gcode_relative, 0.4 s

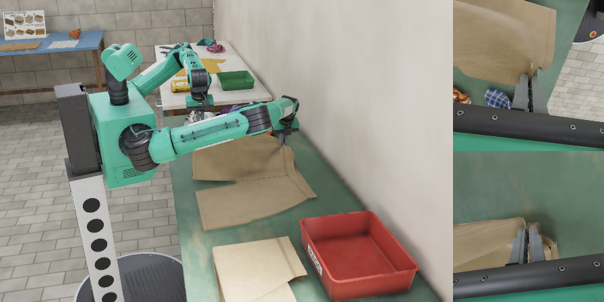R 738 -66 122, 8 29 -95, 97 -24 1, 4. L 381 20 254, 4 18 -98, -97 24 0, 3. Base. Camera -176 -1602 968, 34 83 -45, 92 -40 -3

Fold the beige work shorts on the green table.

T1 G91 G1 X0.6 Y1.2 Z-0.1 A0.0 B0.0 C0.0 S0.0
T2 G91 G1 X-1.2 Y1.6 Z0.1 A0.0 B0.0 C0.0 S1.3
